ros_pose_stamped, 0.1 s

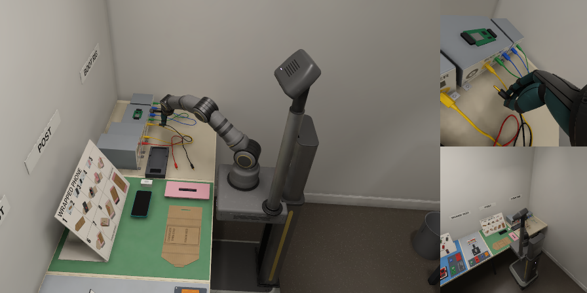R 474 -381 97, 10 11 -99, 6 -99 -11, 6, tips 13 29 104, 20 49 106, 5 47 105. Base. Camera 242 1213 1314, -4 -76 -65, -100 -2 8
pose: {position: {x: 0.4744, y: -0.3805, z: 0.0974}, orientation: {x: -0.997, y: -0.025, z: -0.052, w: 0.055}}
gripper: {position: 0.0060}
thumb: {thumb_x: 0.0126, thumb_y: 0.0295, thumb_z: 0.1042}
index: {index_x: 0.0199, index_y: 0.0490, index_z: 0.1057}
middle: {middle_x: 0.0053, middle_y: 0.0472, middle_z: 0.1049}
base: {forward: 0.0000, left: 0.0000, turn_left: 0.000}

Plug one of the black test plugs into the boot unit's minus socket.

pose: {position: {x: 0.4810, y: -0.3861, z: 0.0620}, orientation: {x: -0.998, y: -0.002, z: -0.058, w: 0.005}}
gripper: {position: 0.0000}
thumb: {thumb_x: 0.0146, thumb_y: 0.0424, thumb_z: 0.0996}
index: {index_x: 0.0192, index_y: 0.0421, index_z: 0.1028}
middle: {middle_x: 0.0047, middle_y: 0.0428, middle_z: 0.1026}
base: {forward: 0.0000, left: 0.0001, turn_left: 0.000}
